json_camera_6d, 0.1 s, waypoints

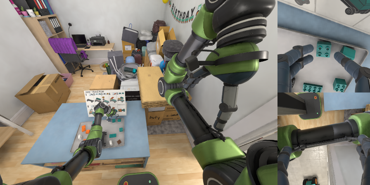R 179 23 265, 0 72 70, -8 -70 71, 126, tips 0 -75 146, 12 74 147, -12 74 147. L -266 278 969, 0 72 70, 96 -19 20, 40, tips 0 29 145, 12 -28 146, -12 -28 146. Base. Camera 1703, 0 -71 -70
{"right": {"position": [0.179, 0.023, 0.265], "rotation": [-0.997, 0.055, -0.056, -0.079, -0.695, 0.715], "gripper": 0.126, "thumb": [0.000, -0.075, 0.146], "index": [0.012, 0.074, 0.147], "middle": [-0.012, 0.074, 0.147]}, "left": {"position": [-0.266, 0.278, 0.969], "rotation": [-0.277, -0.669, 0.690, 0.961, -0.194, 0.198], "gripper": 0.040, "thumb": [0.000, 0.029, 0.145], "index": [0.012, -0.028, 0.146], "middle": [-0.012, -0.028, 0.146]}, "base": [0.000, 0.000, 0.000]}

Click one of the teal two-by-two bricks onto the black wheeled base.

{"right": {"position": [0.180, 0.023, 0.265], "rotation": [-0.997, 0.054, -0.056, -0.078, -0.695, 0.714], "gripper": 0.126, "thumb": [0.000, -0.075, 0.146], "index": [0.012, 0.074, 0.147], "middle": [-0.012, 0.074, 0.147]}, "left": {"position": [-0.267, 0.289, 0.978], "rotation": [-0.276, -0.672, 0.687, 0.961, -0.193, 0.197], "gripper": 0.040, "thumb": [0.000, 0.029, 0.146], "index": [0.012, -0.028, 0.147], "middle": [-0.012, -0.028, 0.147]}, "base": [0.000, -0.001, 0.000]}
